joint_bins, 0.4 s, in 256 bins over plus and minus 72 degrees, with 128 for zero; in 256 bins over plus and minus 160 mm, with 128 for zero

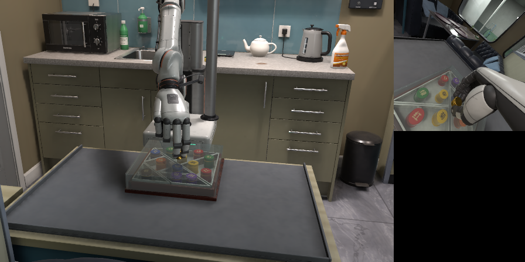R joints -9 -4 126 10 25 -29, 565 127 881, 3 0 -100, 94 33 2, 20, tips 21 45 176, 34 87 178, 8 86 178, -14 61 79, -31 59 72. Torso joints 373. Base. Camera 1637 336 1363, -93 -13 -36, -15 99 2

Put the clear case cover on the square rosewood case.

128 129 128 129 128 127 44 127 108 134 130 138 131 128 140 132 128 128 128 128 128 128 128 128 128 128
